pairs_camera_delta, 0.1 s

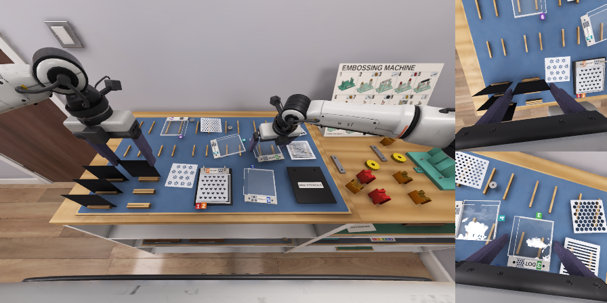R 164 -19 636, -5 34 94, 99 -11 9, 124. L -284 28 459, 0 64 77, 100 -1 0, 99. Base. Head 0 50. Camera 1354, 0 -64 -77

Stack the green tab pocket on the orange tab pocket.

R: position x=+0 y=+0 z=+0 rotation rx=+0.0 ry=+0.2 rz=-0.2 | L: position x=+0 y=+0 z=+0 grip=-5 | base forward=+0 left=+0 turn_left=+0.0 | head pan=+0.1 tilt=-0.1
